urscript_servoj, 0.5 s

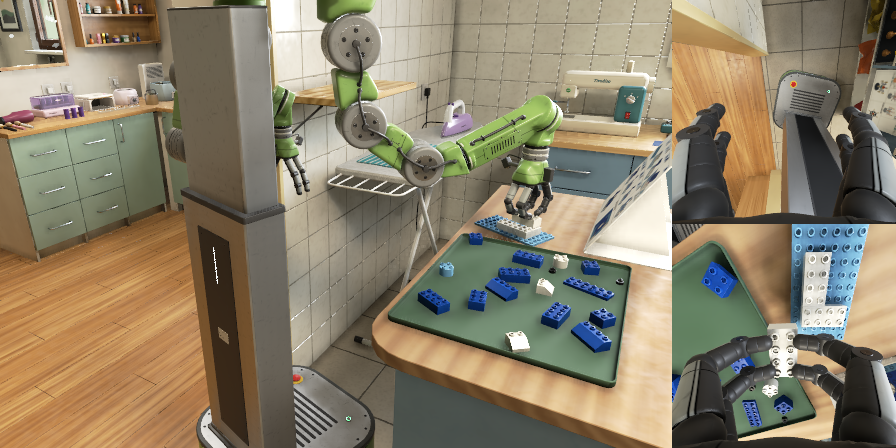R joints 34 8 35 73 113 155 88, 455 -451 81, -1 0 -100, 99 -15 -1, 19, tips 18 -18 130, 18 17 131, -18 16 131, -18 -17 131. L joints 1 -61 36 136 123 144 -138, 193 199 78, 0 1 -100, 18 -98 0, 126, tips 18 74 147, 18 -74 147, -18 -74 147, -18 74 147. Torso joints 757. Base. Camera -705 -986 549, 63 68 -38, 73 -69 -1
servoj([0.5903, 0.1340, 0.6051, 1.2706, 1.9746, 2.7112, 1.5398]) # right
rq_move(216) # right
set_thumb([0.018, -0.018, 0.130]) # right
set_index([0.018, 0.017, 0.131]) # right
set_middle([-0.018, 0.016, 0.131]) # right
set_ring([-0.018, -0.017, 0.131]) # right
servoj([0.0127, -1.0626, 0.6203, 2.3797, 2.1416, 2.5139, -2.4038]) # left
rq_move(0) # left
set_thumb([0.018, 0.074, 0.147]) # left
set_index([0.018, -0.074, 0.147]) # left
set_middle([-0.018, -0.074, 0.147]) # left
set_ring([-0.018, 0.074, 0.147]) # left
set_torso([0.757])
set_base([0.000, 0.000, 0.0000])

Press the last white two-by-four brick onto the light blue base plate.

servoj([0.3990, 0.3787, 0.3108, 1.2318, 2.1718, 2.4806, 1.9388]) # right
rq_move(246) # right
set_thumb([0.018, -0.010, 0.126]) # right
set_index([0.018, 0.003, 0.123]) # right
set_middle([-0.018, 0.002, 0.124]) # right
set_ring([-0.018, -0.001, 0.121]) # right
